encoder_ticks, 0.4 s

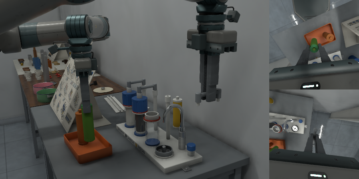R joints 115 22 -123 62 -59 82 14, 753 -220 252, 0 0 -100, 30 -95 0, 10. L joints 92 18 -85 124 95 -94 110, 433 12 172, 0 0 -100, -7 100 0, 36. Torso joints 635. Base. Camera 476 -868 468, 13 95 -27, 99 -15 -4
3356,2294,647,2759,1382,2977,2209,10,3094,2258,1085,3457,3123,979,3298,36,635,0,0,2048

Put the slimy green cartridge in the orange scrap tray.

3356,2294,647,2759,1382,2977,2209,0,3087,2259,1079,3458,3114,983,3299,28,635,0,0,2048
